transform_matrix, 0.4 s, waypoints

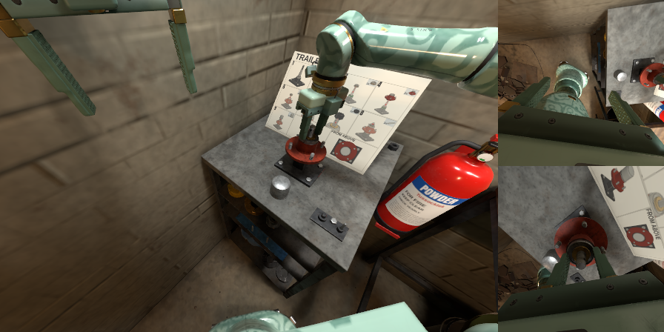R 534 -255 149, 0 0 -100, 25 -97 0, 44. L 406 82 344, 2 -1 -100, 30 -95 1, 110. Base. Camera 178 -14 432, 67 -12 -73, -17 -98 0
right matrix: 0.968 0.250 -0.001 0.534 0.250 -0.968 0.004 -0.255 0.001 -0.004 -1.000 0.149; gripper: 0.044
left matrix: 0.953 0.303 0.015 0.406 0.303 -0.953 -0.007 0.082 0.012 0.011 -1.000 0.344; gripper: 0.110
base: 0.000 0.000 0.000

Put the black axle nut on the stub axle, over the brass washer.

right matrix: 0.968 0.250 0.005 0.530 0.250 -0.968 0.008 -0.261 0.006 -0.007 -1.000 0.188
left matrix: 0.953 0.303 0.015 0.406 0.303 -0.953 -0.007 0.082 0.012 0.012 -1.000 0.344
